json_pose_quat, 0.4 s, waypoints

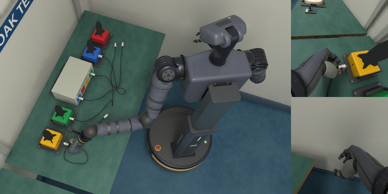R 452 -79 143, 32 56 -77, 87 -50 -1, 23, tips 15 21 125, 15 73 125, 6 44 74, -10 40 66, -21 40 59. L -126 780 50, 42 52 -74, 90 -37 24, 0, tips 17 -36 124, 16 -58 126, 7 -45 62, -11 -43 55, -22 -42 51. Base. Camera -563 477 1635, 39 -10 -91, -14 -99 5
{"right": {"position": [0.452, -0.079, 0.143], "rotation": [0.174, -0.814, -0.470, -0.295], "gripper": 0.023, "thumb": [0.015, 0.021, 0.125], "index": [0.015, 0.073, 0.125], "middle": [0.006, 0.044, 0.074], "ring": [-0.010, 0.040, 0.066], "little": [-0.021, 0.040, 0.059]}, "left": {"position": [-0.126, 0.780, 0.050], "rotation": [0.093, -0.753, -0.552, -0.346], "gripper": 0.000, "thumb": [0.017, -0.036, 0.124], "index": [0.016, -0.058, 0.126], "middle": [0.007, -0.045, 0.062], "ring": [-0.011, -0.043, 0.055], "little": [-0.022, -0.042, 0.051]}, "base": [0.000, 0.000, 0.000]}

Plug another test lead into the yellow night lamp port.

{"right": {"little": [-0.021, 0.040, 0.060]}, "left": {"position": [-0.117, 0.794, 0.052], "rotation": [0.085, -0.751, -0.571, -0.321], "thumb": [0.018, -0.052, 0.119], "index": [0.018, -0.041, 0.120], "ring": [-0.011, -0.043, 0.056], "little": [-0.021, -0.042, 0.051]}}
